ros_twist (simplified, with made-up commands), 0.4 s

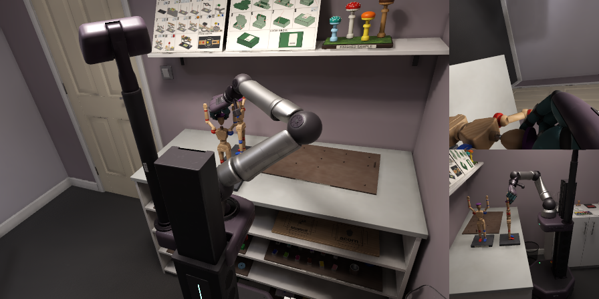R 421 139 338, 54 19 -82, -34 94 -1, 14, tips 15 26 124, 15 66 126, 7 45 63, -10 43 56, -22 42 51. Base. Camera -644 -398 859, 77 39 -50, 39 -91 -10

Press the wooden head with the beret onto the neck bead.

twist: {linear: {x: 0.002, y: 0.003, z: -0.017}, angular: {x: 0.00, y: 0.00, z: 0.00}}
gripper: {position: 0.000}
thumb: {thumb_x: -0.002, thumb_y: -0.002, thumb_z: 0.002}
index: {index_x: 0.000, index_y: 0.000, index_z: 0.000}
middle: {middle_x: 0.000, middle_y: 0.000, middle_z: 0.000}
ring: {ring_x: 0.000, ring_y: 0.000, ring_z: 0.000}
little: {little_x: 0.000, little_y: 0.000, little_z: 0.000}
cmd_vel: {linear: {x: 0.000, y: 0.000}, angular: {z: 0.000}}
